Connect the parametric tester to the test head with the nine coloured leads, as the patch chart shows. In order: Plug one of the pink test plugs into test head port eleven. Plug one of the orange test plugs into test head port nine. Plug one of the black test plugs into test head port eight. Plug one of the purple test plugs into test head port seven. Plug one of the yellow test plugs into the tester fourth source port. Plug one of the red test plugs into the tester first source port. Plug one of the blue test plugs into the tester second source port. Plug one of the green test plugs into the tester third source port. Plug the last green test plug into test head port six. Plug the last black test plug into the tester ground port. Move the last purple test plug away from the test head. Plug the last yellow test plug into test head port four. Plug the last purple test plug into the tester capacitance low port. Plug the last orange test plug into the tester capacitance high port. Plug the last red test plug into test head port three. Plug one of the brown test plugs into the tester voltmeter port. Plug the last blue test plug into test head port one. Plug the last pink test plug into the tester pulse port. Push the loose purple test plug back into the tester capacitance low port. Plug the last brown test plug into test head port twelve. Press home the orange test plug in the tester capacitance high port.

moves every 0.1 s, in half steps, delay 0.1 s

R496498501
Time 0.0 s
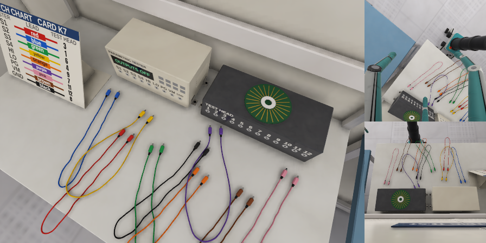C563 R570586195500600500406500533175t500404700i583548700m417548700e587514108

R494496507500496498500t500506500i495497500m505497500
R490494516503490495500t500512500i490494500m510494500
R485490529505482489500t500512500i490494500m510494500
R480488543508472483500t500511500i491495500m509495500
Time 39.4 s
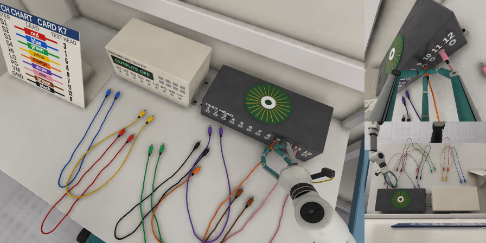C563 R578666307508561579493579440008t500498697i505507699m482510700e536609169

R501498504i499500500m504497499
R500500500i501500500m499500500
R497502495t500499500i502501500m499500500
R494502492t500497500i502501500m500501500
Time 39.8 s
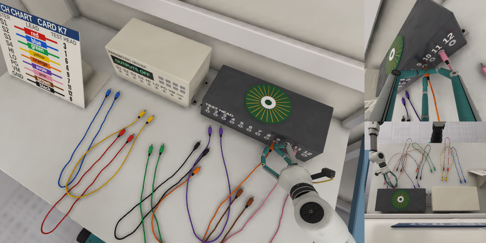C563 R579666307508560579493580440011t500498697i506508699m480511700e536609168

Ri502501500m499502500
Rt500492501i505503500m497503500
Rt500489502i506501501m498501500
Rt500490502i505500501m501499500
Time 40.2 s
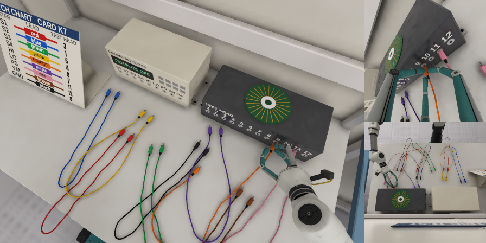C563 R578667306509560579493580440019t500492697i510510699m478513700e536609167

Rm503498499
Rt500498501i502499500m504498499
Rt500499501m504498500
Rt500499500m504498500
Rm504498500
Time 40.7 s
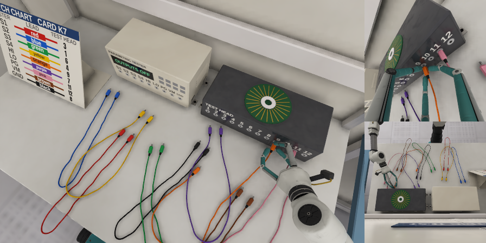C563 R578667306509560579493580440024t500483700i515509699m482511700e536609167

hold
R496494499m503498500
hold
hold
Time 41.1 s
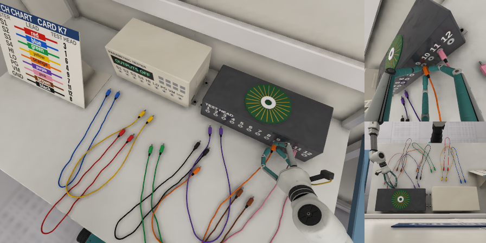C563 R578667306509560579493580440022t500483699i515509699m484509700e536609167

Rm502499499
Rm502499499
hold
hold
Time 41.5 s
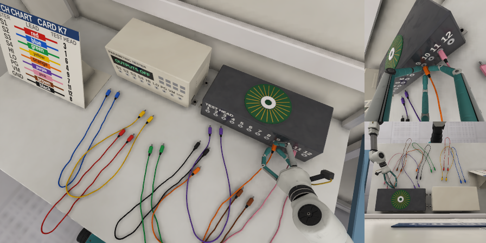C563 R578666306509560579493580440021t500483699i515509699m486508699e536609167

hold
R496496499500502500500
R494496499500506500500
R494496499500508500500m501500500
R494496499500510500500m499500500
R494496499500510500500
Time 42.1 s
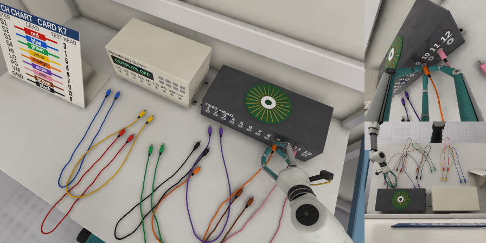C563 R578666306510560579492580441021t500483699i515509699m486508699e536609166

R494496499498510500500
R494496499498510500500
R494496499498510500500
R492496498500510500500
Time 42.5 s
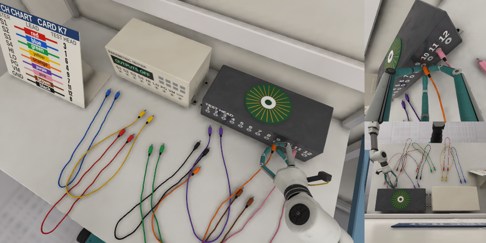C563 R578667306515560578489580441022t500483699i515509699m485508699e536608166

R492496500500510500500m500501500
R492498498500510500500
R494496501498510500500
R494498501498510500500
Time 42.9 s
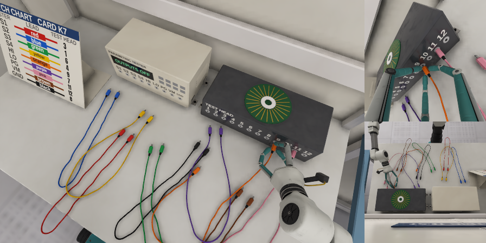C563 R578667306519560577485580441022t500483699i515509699m485509699e536607166

R492496500498510500500e502488509
R492498498500510500500e501488504
R492496498500510500500
R494496499500510500500
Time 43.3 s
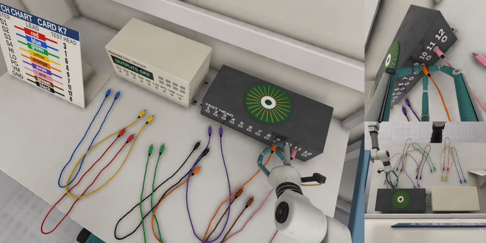C563 R578667306524561576482579442022t500483699i515509699m485509699e536605166

R494496501500510500500
R492498500498510500500
R494496501498510500500
R492496500498510500500
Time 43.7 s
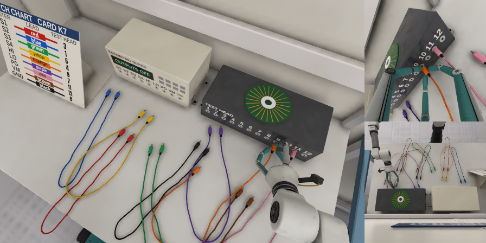C563 R578667306528561574479579443022t500483699i515509699m485509699e536603167

R494496499500510500500
R494498499500510500500
R494498499500510500500
R494498499498510500500
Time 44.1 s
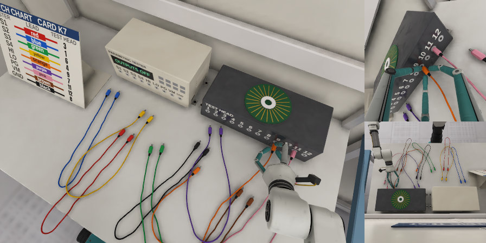C563 R578667306532561573475579444022t500483699i515509699m485509699e536602168

R492496498498510500500
R494496499498510500500
R494496501500510500500
hold
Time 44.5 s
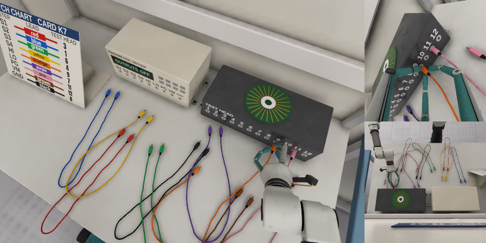C563 R578667305536562570472579445022t500483699i515509699m485509699e536601169

Rt500502500i498499500m502499500
R496498499t500504500i496498500m504498500
R497498497
R495500497t500504500i496498500m504498500
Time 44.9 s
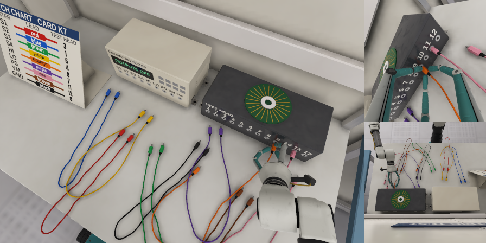C563 R578667305538562569471579446018t500485699i513508699m486508699e536601169

R495500497t500504500i496497500m500499500
Rt500504500i499500500m499500500
Rt500501499i496498498m505498498
Rt500504498i491495496m511495496
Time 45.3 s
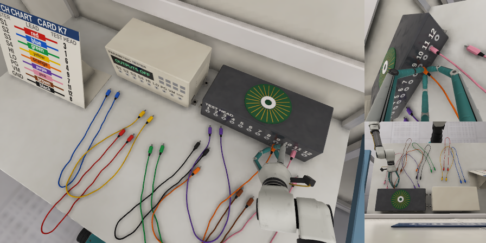C563 R577668305538562569471579446012t500490699i511506700m486507700e536601169

Rt500505498i489494496m513493496
hold
Rm511495496
Rm511496496
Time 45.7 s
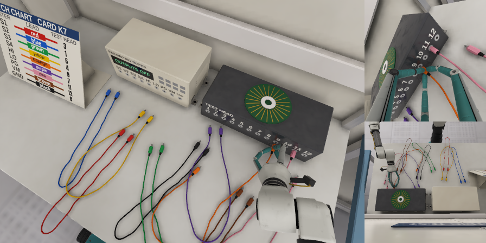C563 R577668305538562569471579446008t500492698i510504699m489505699e536601169

Ri489497496
hold
hold
hold
R498498500
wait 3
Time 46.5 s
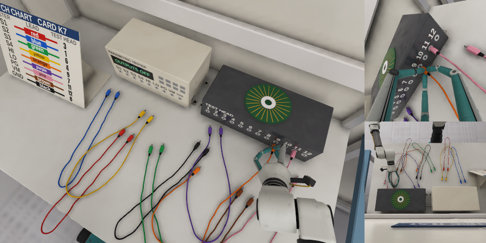C563 R577668305538562569471579446008t500492698i510504699m489505699e536601169

R496496501t500506498i485495494m515494494
R496492501t500507497i483495493m517494493
R496490501
R498490502
R498492502t500504499
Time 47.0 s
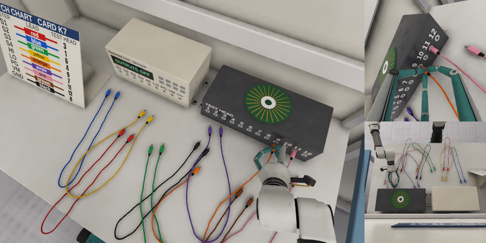C563 R577667305538562569471579446006t500494697i510504699m489505699e536601169

R499492504i483495493m517494493
R499494506i482495493
R500494508m517494494
Ri483496494
